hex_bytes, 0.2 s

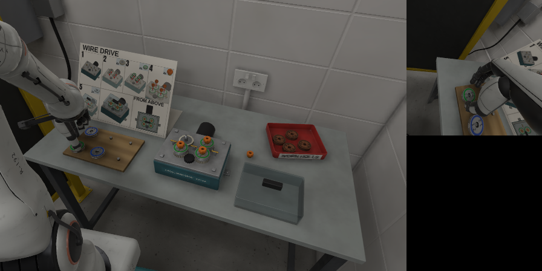R -439 649 645, 0 100 0, -54 0 84, 56, tips 21 28 177, 34 105 178, 9 105 178, -14 57 94, -30 56 84. Base. Camera 699, 3 68 73, 100 -4 0

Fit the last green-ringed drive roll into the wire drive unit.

7F47E682780080080095D800800800800800800800800800800800800800800800800800800
